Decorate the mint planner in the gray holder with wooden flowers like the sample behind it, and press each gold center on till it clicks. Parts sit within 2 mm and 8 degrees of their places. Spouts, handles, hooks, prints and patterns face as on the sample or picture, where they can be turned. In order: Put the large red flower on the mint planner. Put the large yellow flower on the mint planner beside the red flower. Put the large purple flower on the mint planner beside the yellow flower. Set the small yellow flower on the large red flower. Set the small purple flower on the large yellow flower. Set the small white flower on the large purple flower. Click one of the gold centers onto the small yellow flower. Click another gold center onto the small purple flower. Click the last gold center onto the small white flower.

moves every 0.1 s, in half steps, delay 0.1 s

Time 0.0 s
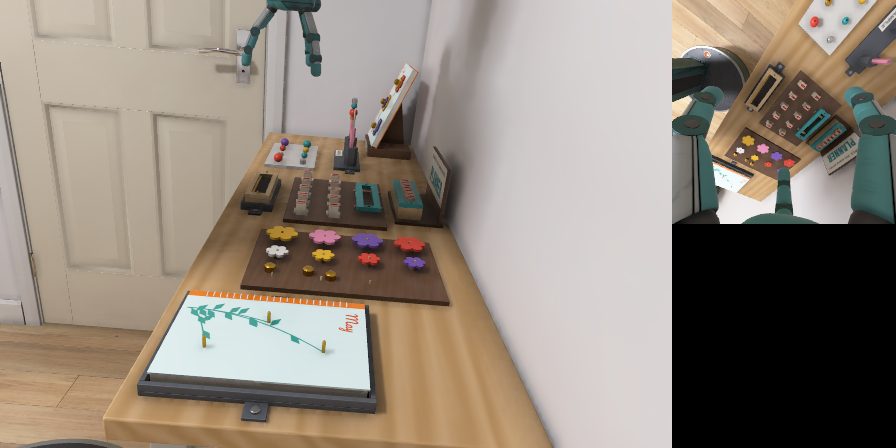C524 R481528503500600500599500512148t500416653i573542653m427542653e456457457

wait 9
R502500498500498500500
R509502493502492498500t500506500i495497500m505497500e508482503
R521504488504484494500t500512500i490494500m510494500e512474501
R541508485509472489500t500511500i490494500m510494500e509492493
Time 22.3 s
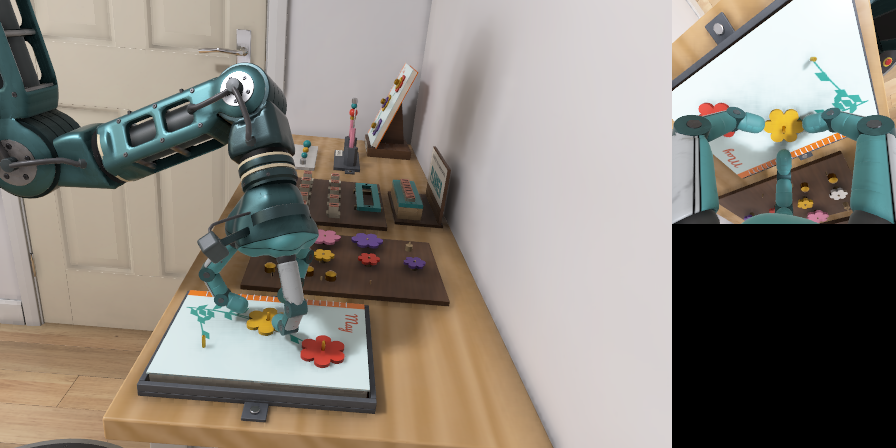C524 R488584373500600500451500587048t500467636i528516637m472516637e417548393

R517482534500490500500
R529486555500486500500m500500499
R538486573500482500500
R543492586500480500500
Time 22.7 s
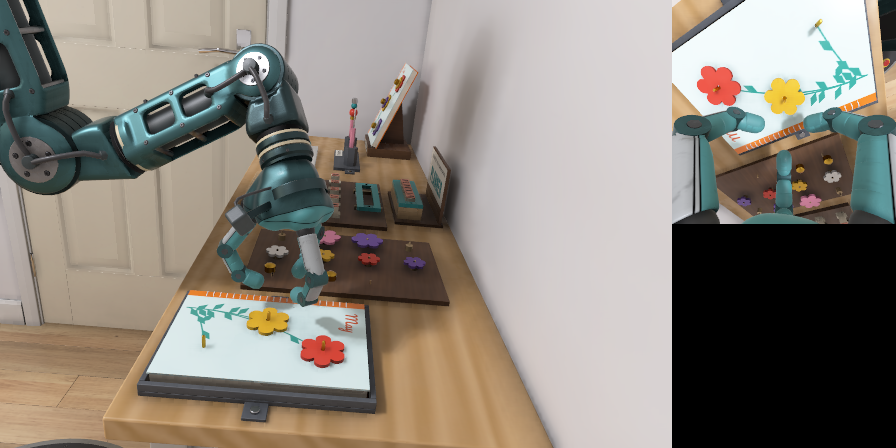C524 R493580383500600500444500583048t500468636i528516637m472516637e421547394

R546498592502478500500
R550498595502476500500
R548498594502476500500
R548500594500476500500
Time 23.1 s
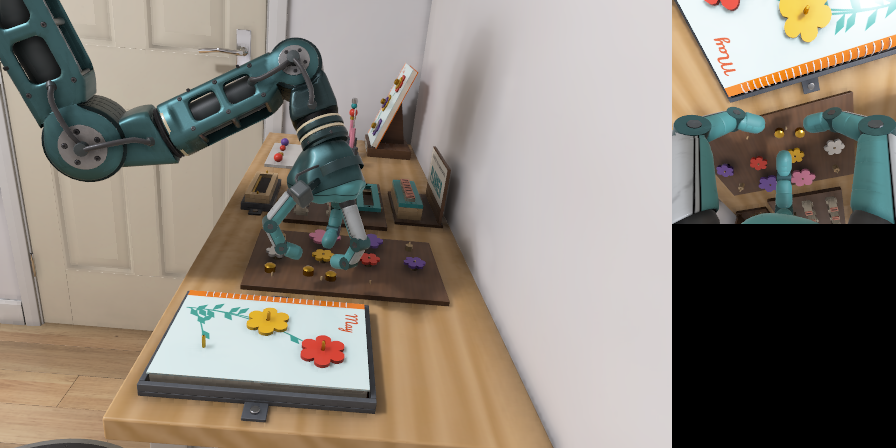C524 R504579403499600500430500572048t500468636i528516637m472516636e430544400

R548500594500478498500
R548502594502478498500
R546506592502476500500
R541512582502480500500
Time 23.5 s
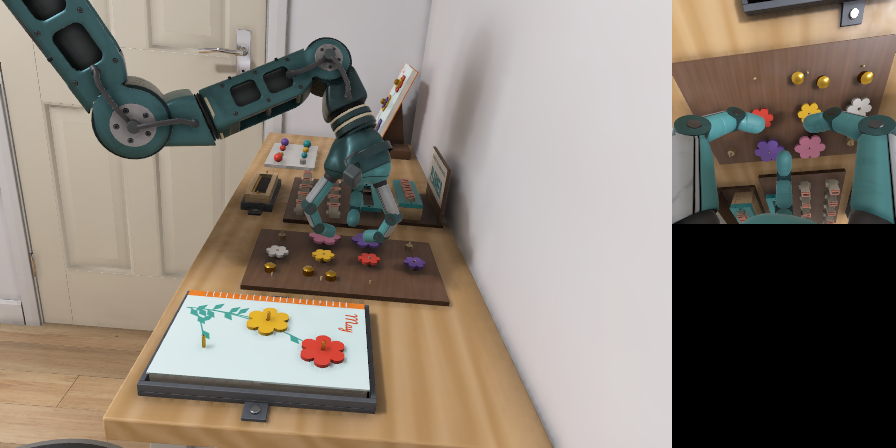C524 R514579424499600500419500558048t500468636i528516637m472516636e440539409

R534516567502484498500
R522516544500488498500
R512510525
R505504510502498498500
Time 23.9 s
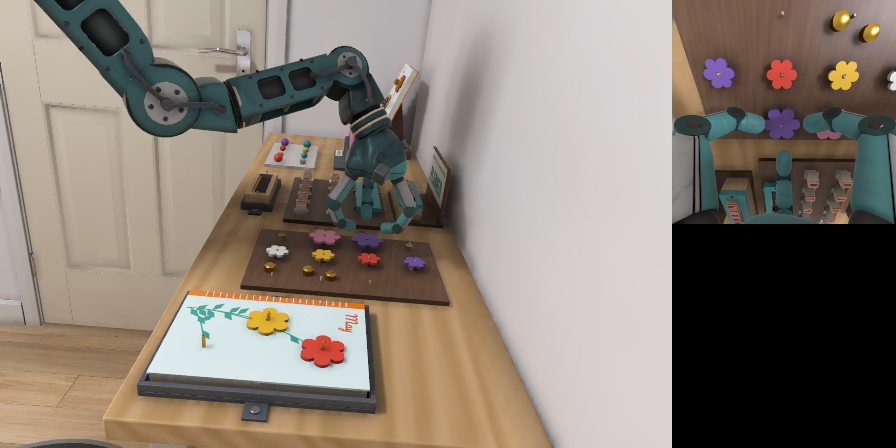C524 R520583436499600499413500549048t500468636i528516637m472516636e446533416

hold
R500500498
hold
R500500500
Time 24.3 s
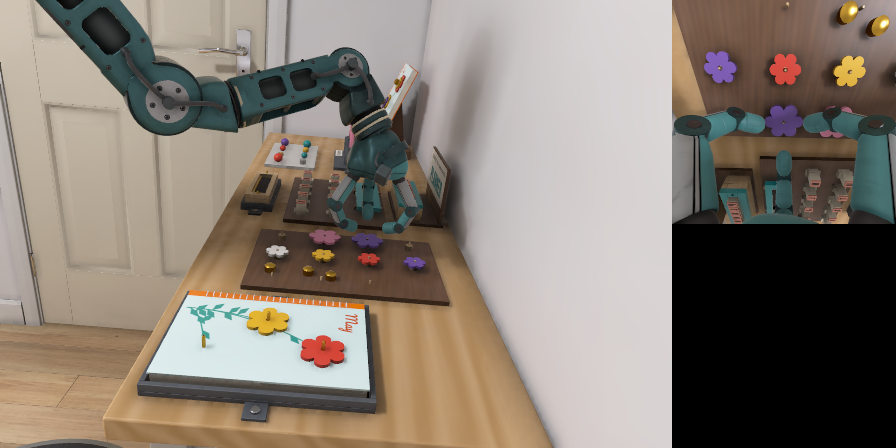C524 R521583437500600500413500548048t500468636i528516637m472516636e447533416

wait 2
R500510500
R500520500
R500524500
R500522500
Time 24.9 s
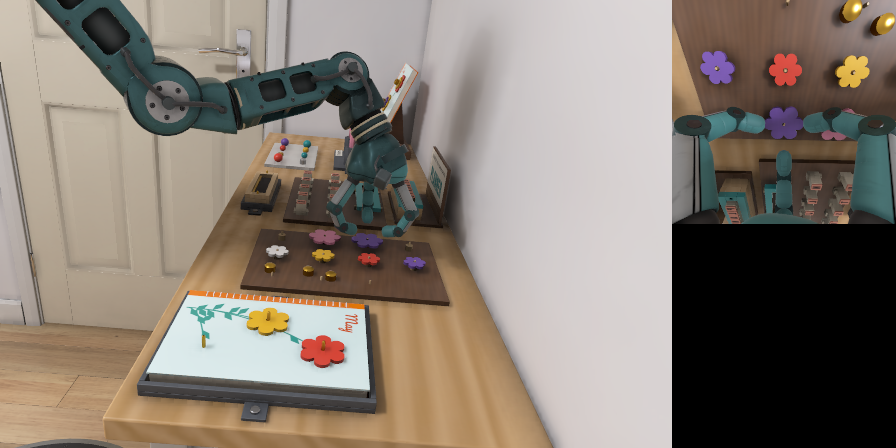C524 R521585437500600500413500548048t500468636i528516637m472516636e447533416

R500518500
R500514500
hold
hold
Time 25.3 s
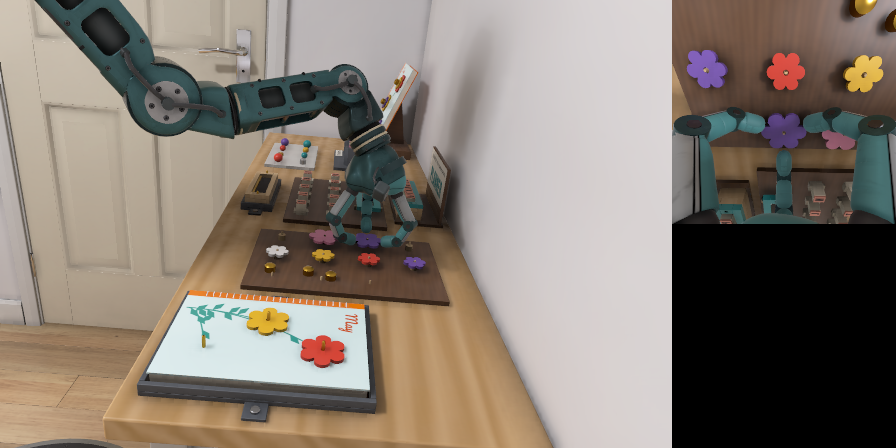C524 R521589437500600500413500548048t500468636i528516637m472516636e447533416

R502500500
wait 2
Rt500502500i498499499m502499500
Rt500504500i496498499m504497500
Rt500504500
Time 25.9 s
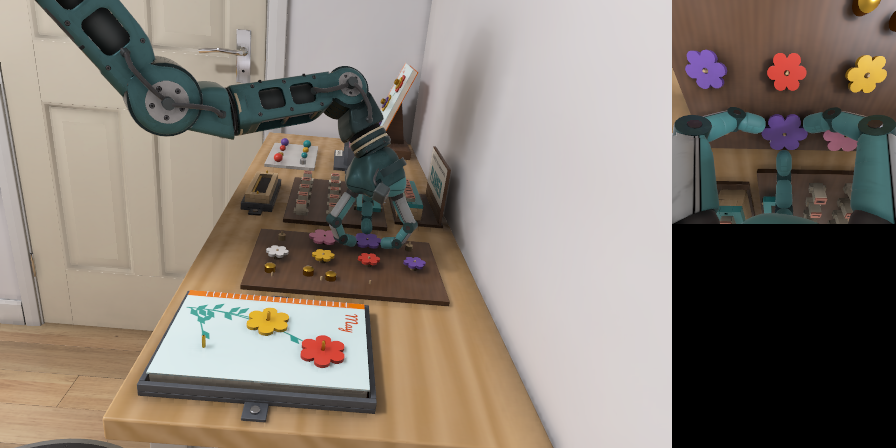C524 R521589437500600500413500549047t500468636i528516637m472516636e447533416

Rt500503500i496498500m504498500
Rt500505500i496498500m504498500
Rt500500499i500500501m501500500
Rt500502498i498499498m503498498
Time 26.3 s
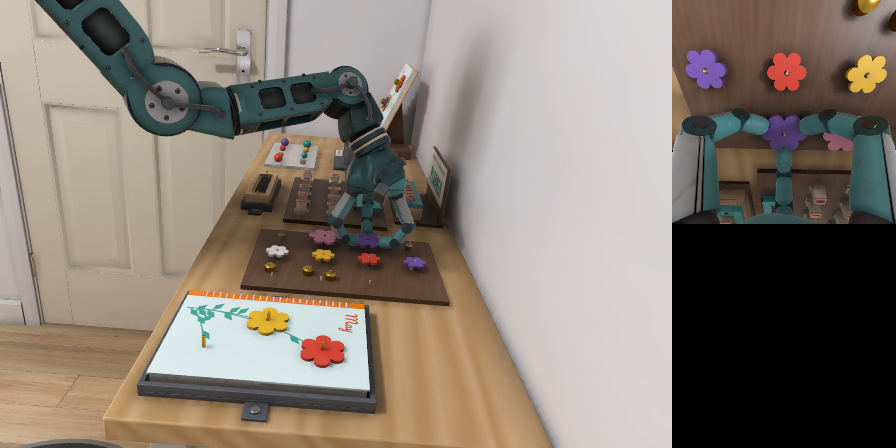C524 R521589437500600500413500549039t500472637i524514637m476514637e447533416

Rt500504497i495497496m506497496
Rt500506498i493496496m508496496
R500494500
R500488500
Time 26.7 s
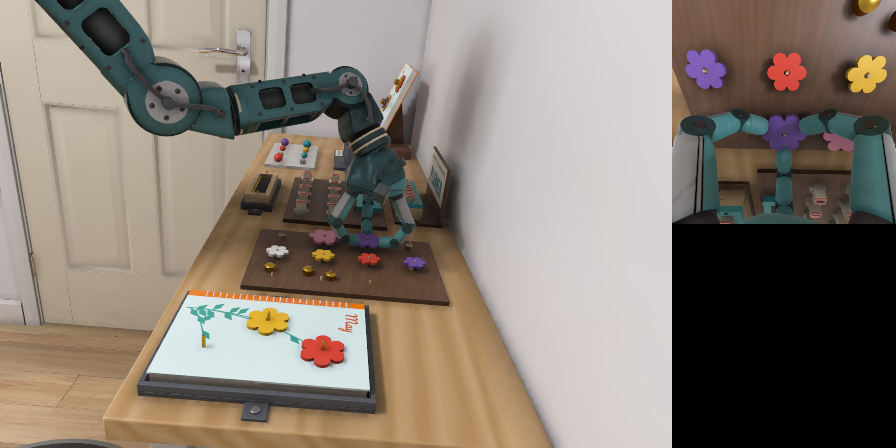C524 R521589437500600500413500549039t500472637i524514636m476514637e447533416

R500480500
R498474496
R489476483500504502500
R479480468500508502500
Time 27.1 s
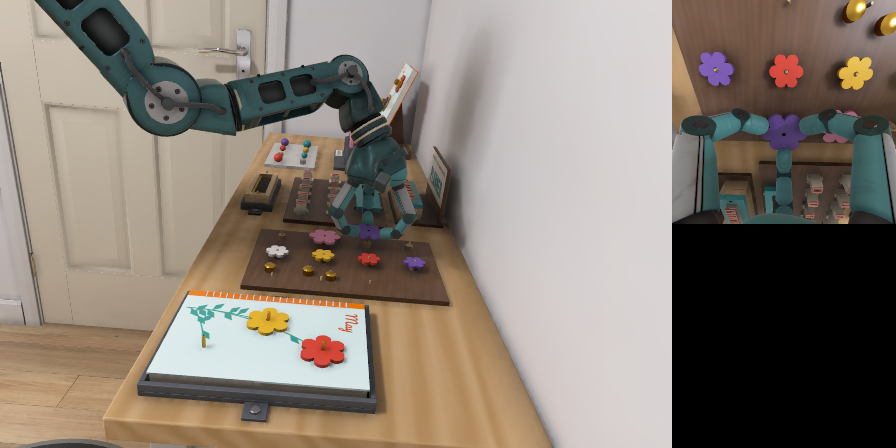C524 R521585437500600500413500549039t500472637i524514636m476514637e447533416

R466478447500512500500
R454476428500514500500
R447482415500518500500
R443490409498520502500
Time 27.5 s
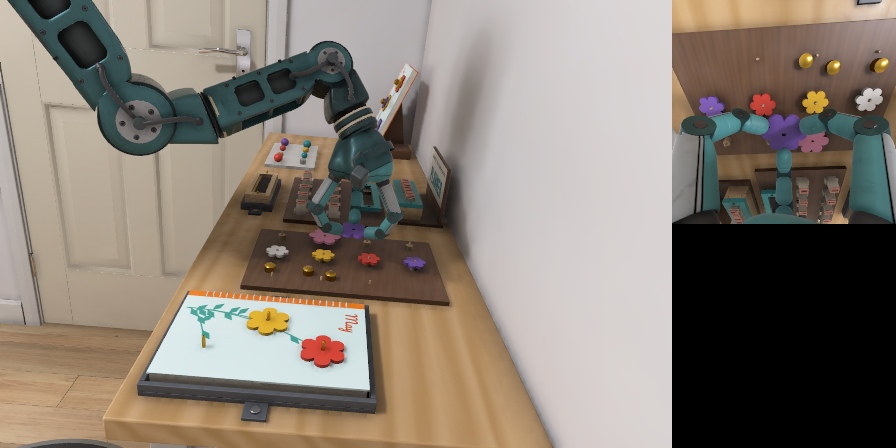C524 R513580424500600501418500557039t500472637i524514636m476514637e440538410

R443496409498520502500
R443500409500520500500
R443502409500520500500
R441500409498520502500
